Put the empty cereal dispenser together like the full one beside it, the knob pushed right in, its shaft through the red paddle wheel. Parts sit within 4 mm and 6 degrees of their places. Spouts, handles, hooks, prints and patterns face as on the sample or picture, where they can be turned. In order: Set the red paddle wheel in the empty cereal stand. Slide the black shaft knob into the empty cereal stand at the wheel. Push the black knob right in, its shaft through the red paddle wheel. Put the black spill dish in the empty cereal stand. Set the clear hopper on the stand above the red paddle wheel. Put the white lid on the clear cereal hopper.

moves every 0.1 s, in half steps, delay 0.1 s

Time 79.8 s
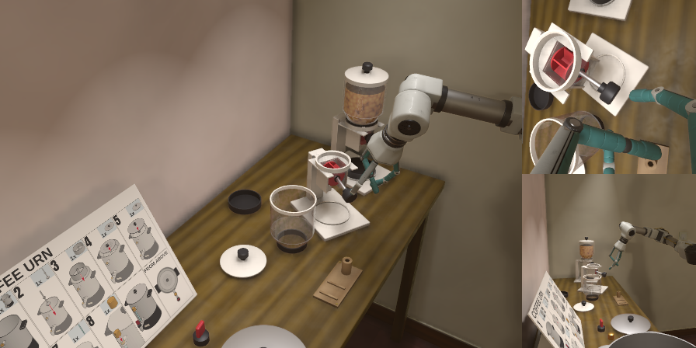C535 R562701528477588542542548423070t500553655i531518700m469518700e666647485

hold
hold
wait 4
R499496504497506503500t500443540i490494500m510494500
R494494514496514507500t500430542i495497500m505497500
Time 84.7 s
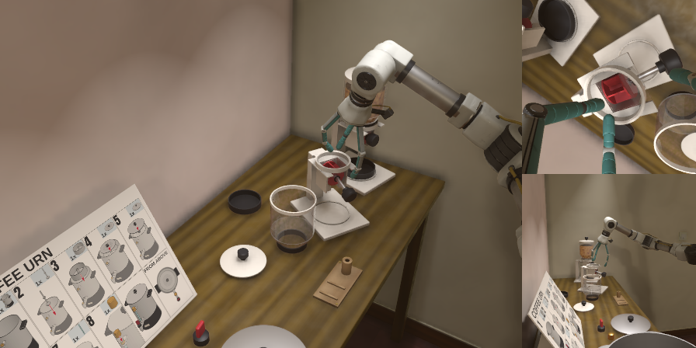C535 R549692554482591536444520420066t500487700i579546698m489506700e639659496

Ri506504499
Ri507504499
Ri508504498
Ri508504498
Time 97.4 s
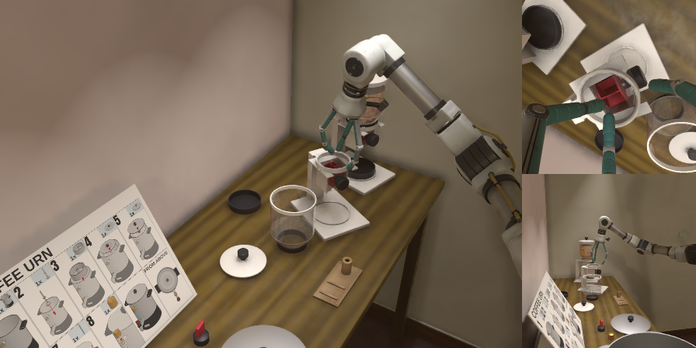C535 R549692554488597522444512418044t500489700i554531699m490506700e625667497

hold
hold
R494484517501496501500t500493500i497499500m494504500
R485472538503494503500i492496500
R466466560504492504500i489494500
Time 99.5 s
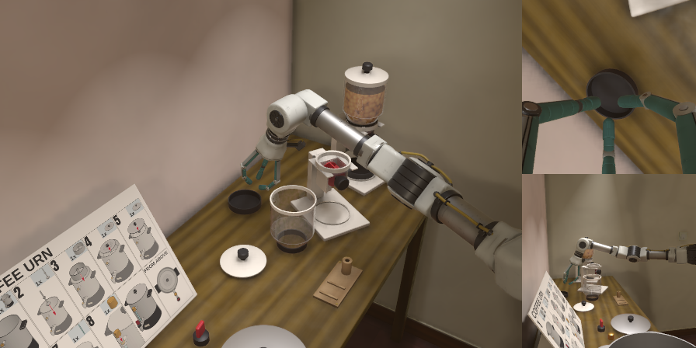C535 R494727564472591530468521408025t500481699i517509699m484509699e586676489

hold
R501502493
hold
hold
R504512499
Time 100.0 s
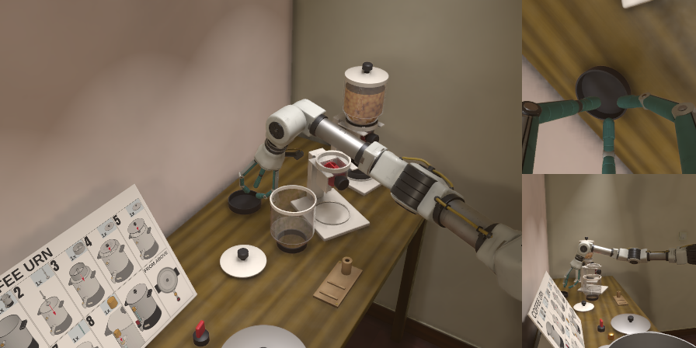C535 R493731562471591530470521407024t500481699i516509699m484509699e588680489

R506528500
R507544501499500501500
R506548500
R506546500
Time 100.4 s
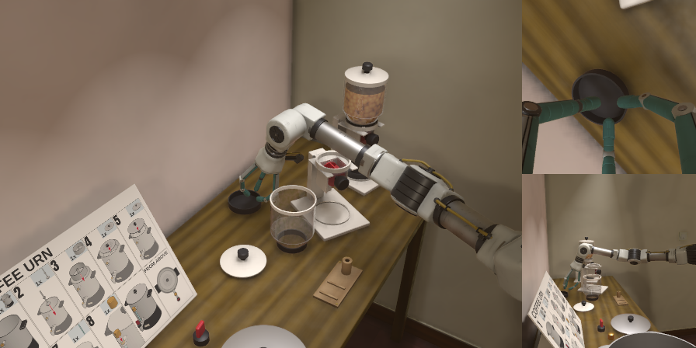C535 R493737563471591530470521407024t500481699i516509699m484509699e589682489

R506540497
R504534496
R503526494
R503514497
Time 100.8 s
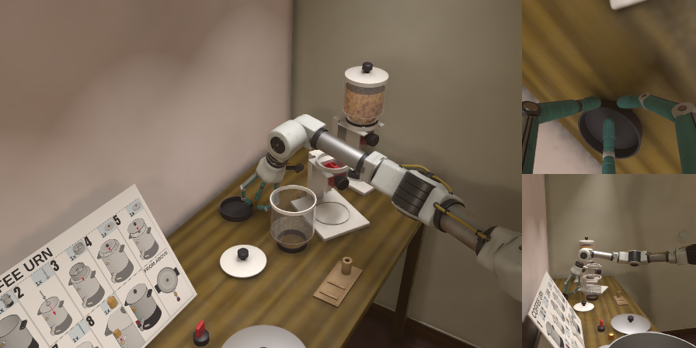C535 R494744563470591530470520407025t500481699i516509699m484509700e589685489

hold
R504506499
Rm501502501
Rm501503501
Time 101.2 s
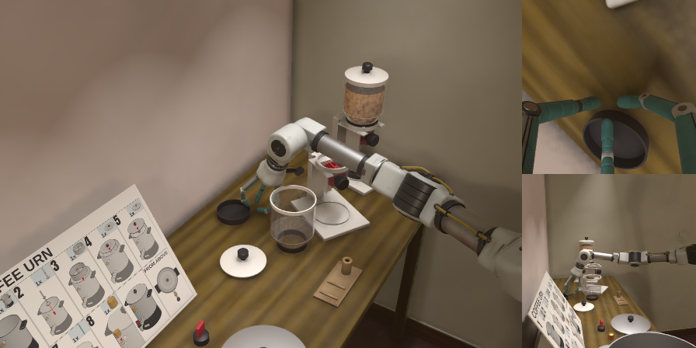C535 R493745563469591530470520407025t500481699i516509699m483507699e589685489

R504502499m502504501
R504482499
R503458497
R500422494500490497500m503503501
R499396490500480497500m501500500
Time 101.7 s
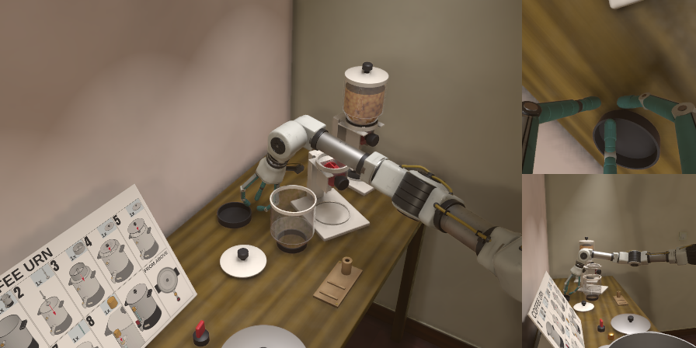C535 R493742563470591529470520407025t500481699i516509699m484511700e589684489

R493390482500470497500m500498500
R489404475501468499500
R486436472500470500500
R487472473500476500500
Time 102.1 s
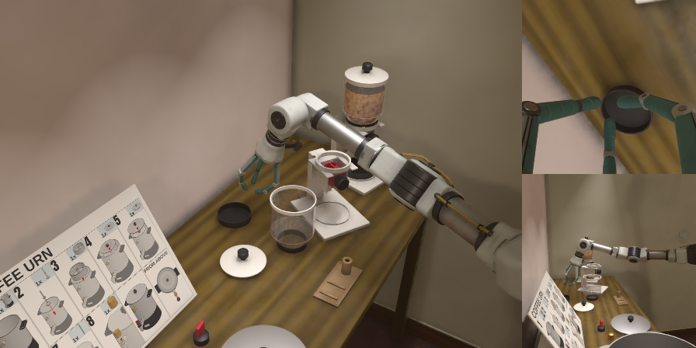C535 R491725560467591524486521403024t500481699i516509699m485510700e587677489

R490518476500474500500
R491554480500470500500
R497584486501466501500
R499596490501468501500
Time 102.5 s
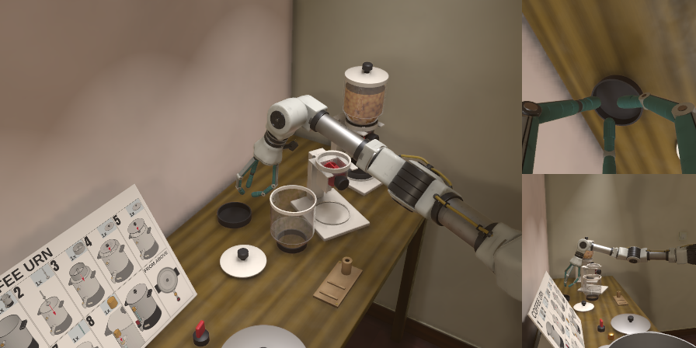C535 R489729556464591518502521402024t500481699i516509699m485510700e586678488

R501588493501478501500
R503570494
R503548494
R506532494
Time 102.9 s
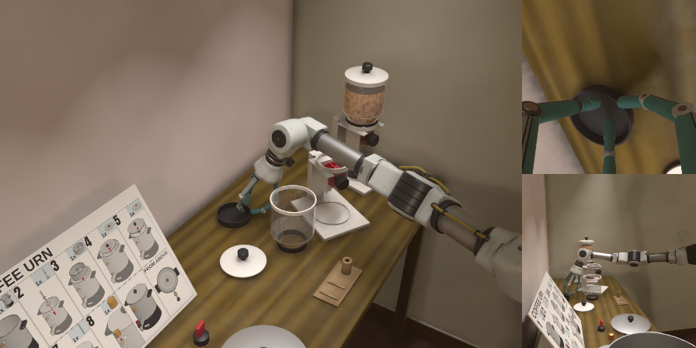C535 R488745555461591514514521403024t500481699i516509699m485510700e587685488

hold
R504504496
hold
R503498497
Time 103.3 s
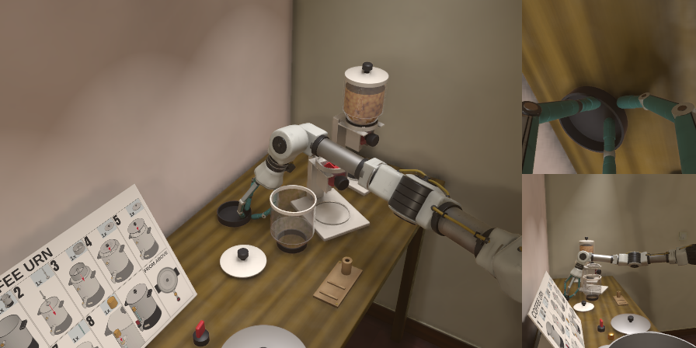C535 R488747555461591514514521403024t500481699i516509699m485510700e587686488

Ri500500501
R504494496
R504476496500498500500t500500501
R501456496503494500500
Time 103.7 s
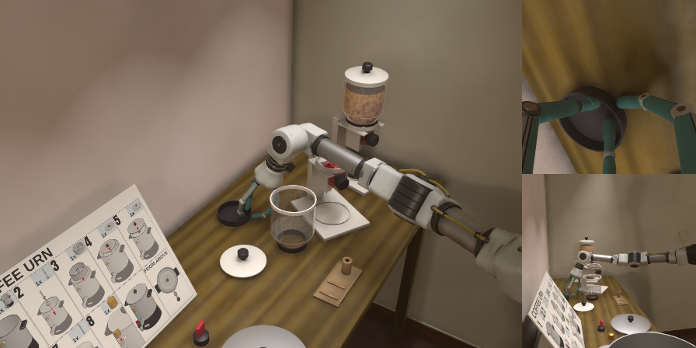C535 R488746555461591514514521403024t500481700i516509700m485510700e587686488

R501448496508484497500
R503456494514472494500
R503470494520464491500t500500499
R501478496521460490500
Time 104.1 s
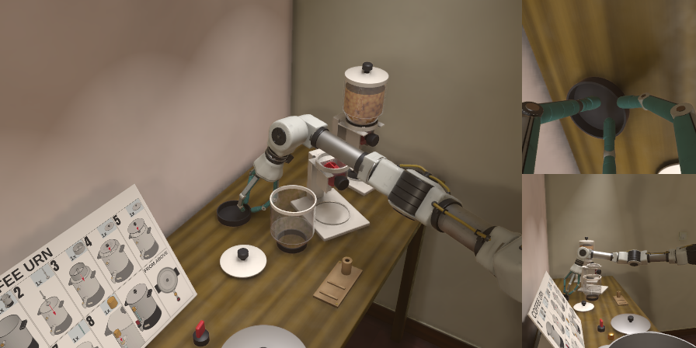C535 R488740555462591515525526407024t500481700i516509700m485510700e587683488

R501482496521458490500
R503484494521458490500
R503486494521458490500
R503486494521458490500
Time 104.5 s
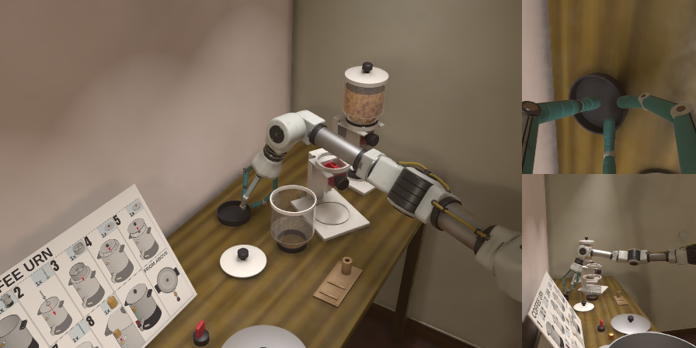C535 R488737555464592517548534419024t500481699i516509700m485510700e586682488

R503486494520458489500
R501488493520458489500
R501488493520458489500
R500488492520458489500
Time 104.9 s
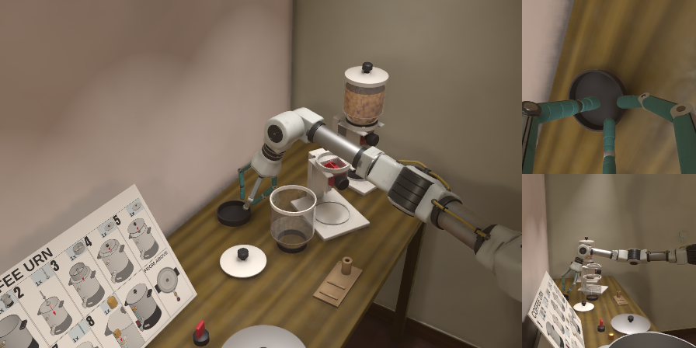C535 R488736555465592519569539439024t500481699i516509700m485510700e586681488

R500488492520458489500
R500488492518458487500
R499490490518458487500
R497492489518458487500
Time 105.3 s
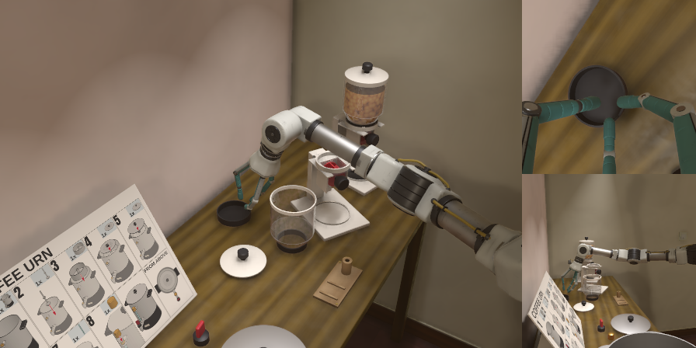C535 R488735554467592521584539462024t500481699i516509700m485510700e586680488

R497494489518460487500
R497496489518460487500
R497494489518458487500
R499496487517458486500
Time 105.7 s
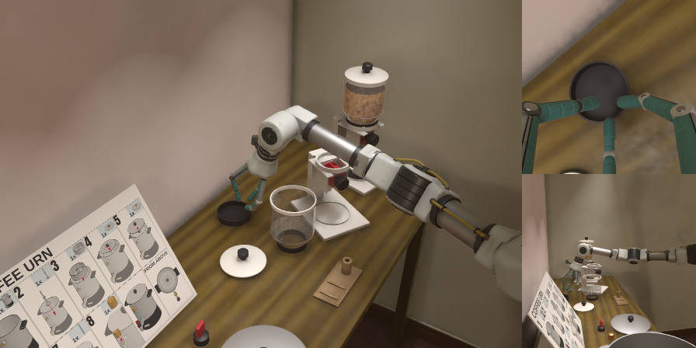C535 R487734553469592524593534488024t500481699i516509700m485510700e585679488

R499494487517458486500
R499494487517458486500
R497494489517458486500
R499496490517458486500
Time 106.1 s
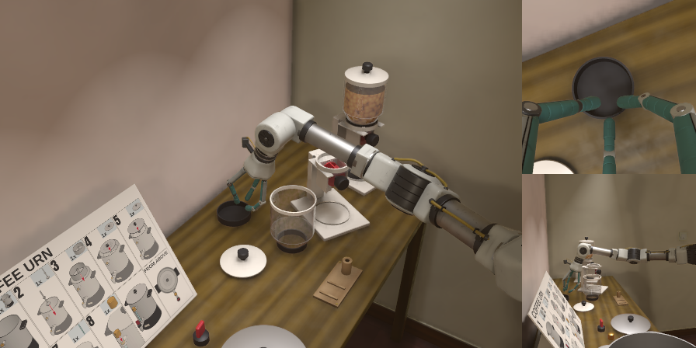C535 R486734551471592526595524519024t500481699i516509700m485510700e585679488

R497496489517458486500
R497496489517458486500
R497494489515458484500
R497494489515458484500
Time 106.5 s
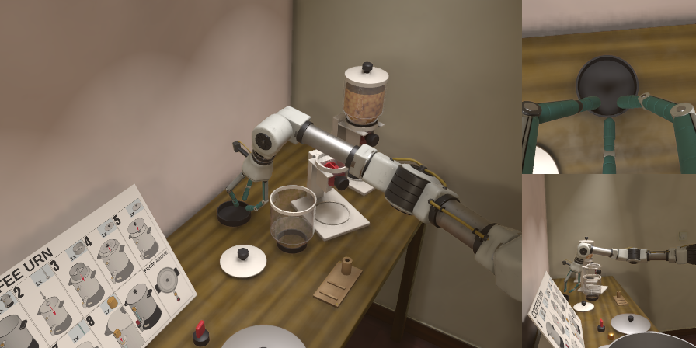C535 R485734551473592528590515541024t500481699i516509700m485510700e584679487

R496494487515458484500
R496496487515458484500
R497496489515458484500
R497496489517458483500
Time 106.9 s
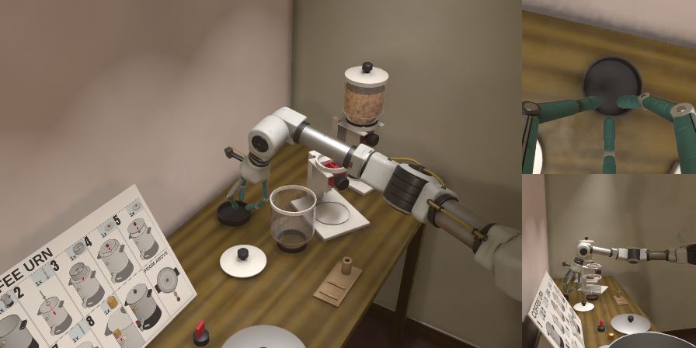C535 R484734549475592529578502563024t500481699i516509700m485510700e583678487

R497494489517460483500
R499494487514460483500
R497496489514458483500
R499498490513458482500
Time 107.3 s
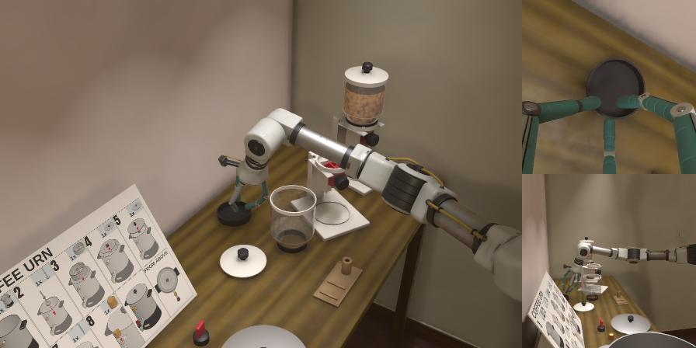C535 R483734548477592532560488579024t500481699i516509700m485510700e582678487

R499500490514458483500
R500504492513458482500
R501504493513458482500
R501506496514458480500
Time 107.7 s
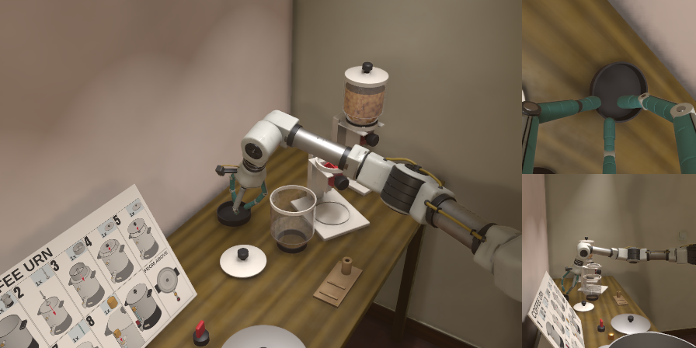C535 R483734547478592533536476590024t500481699i516509700m485510700e581678486

R500504494514460480500
R500506494514460480500
R500504494513460482500
R503506494513458482500e486508494
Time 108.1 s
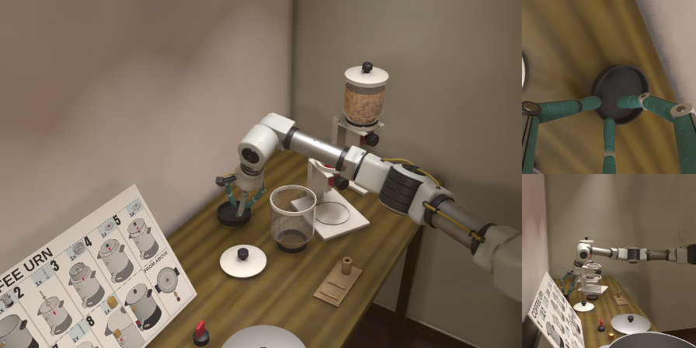C535 R483736547481591536510466593024t500481699i516509700m485510700e580677485

R503506494513458482500
R503508494511458480500
R501510496511460480500
R501514496510462482500
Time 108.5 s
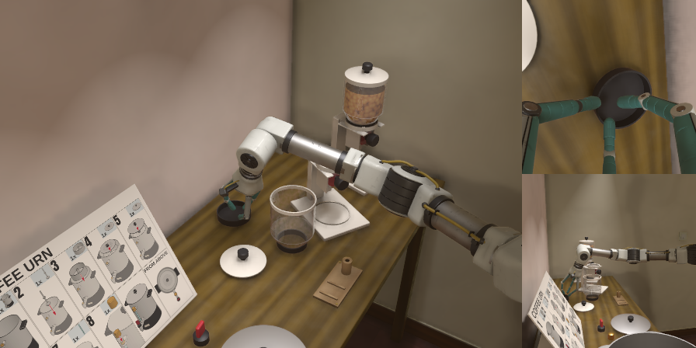C535 R483738546482591538483459590024t500481699i516509700m485510700e580678485

R501524496508470486500
R503532497506480491500
R503534497
R503528497
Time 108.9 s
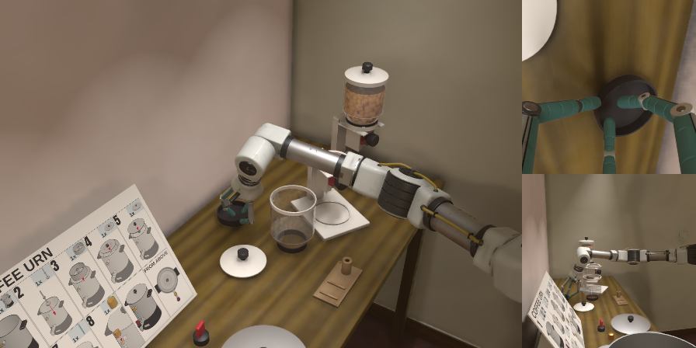C535 R483743546483591539465458583024t500481699i516509700m485510700e579680485

R503516497
R503506497500500500500
hold
hold
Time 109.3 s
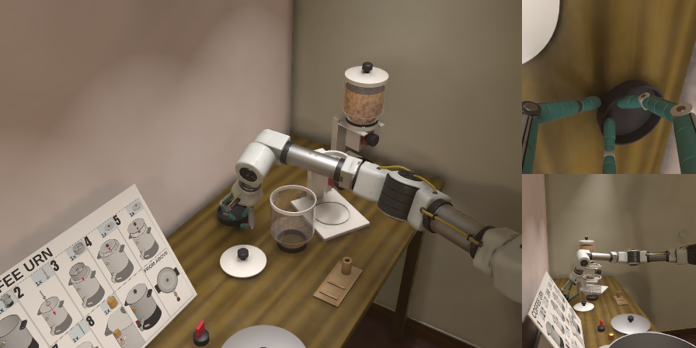C535 R483746546483591539464458583024t500481699i516509700m485510700e579681485

hold
hold
R501494493
R500494492
R500494492
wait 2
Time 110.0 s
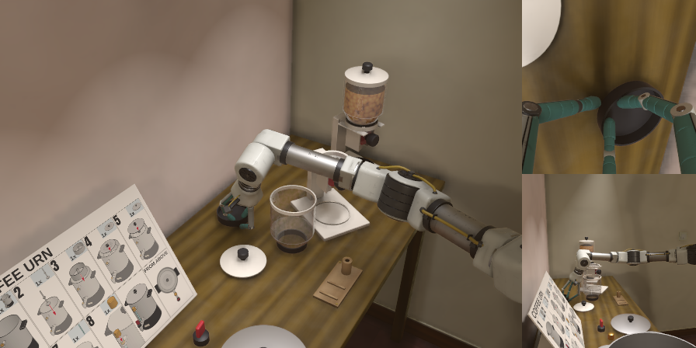C535 R482746546483591539464458583024t500481699i516509700m485510700e579681485

hold
Rt500505500i496497500m504497500
hold
Rt500506500
Rt500506499
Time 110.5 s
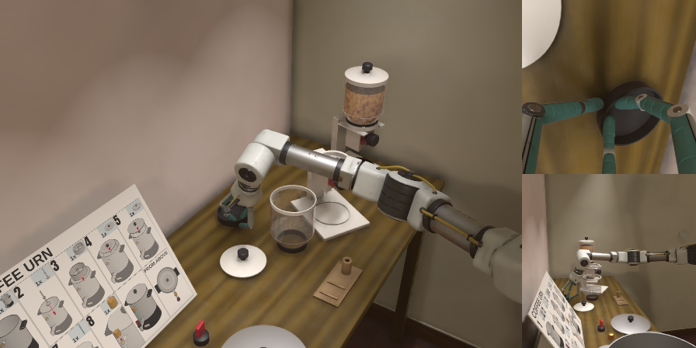C535 R482746546483591539464458583016t500486699i512507700m488507700e579681485

Rt500507499
Rt500507499
Rt500507499i499499499
Rt500506498i498498498m500498499
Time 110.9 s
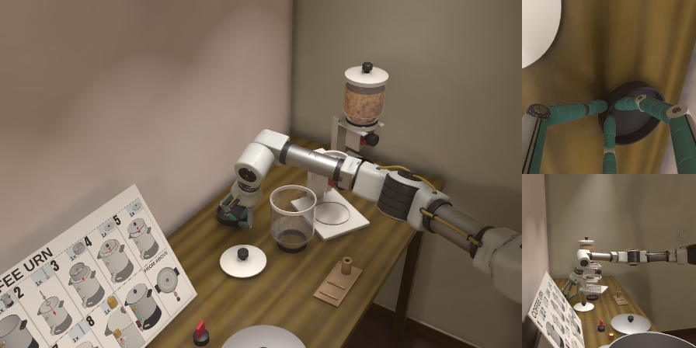C535 R482746546483591539464458583012t500491699i512508700m489508700e579681485

Rm500497498
Ri499496498m500495498
Ri499494499m500494499
Ri499493499m500493499
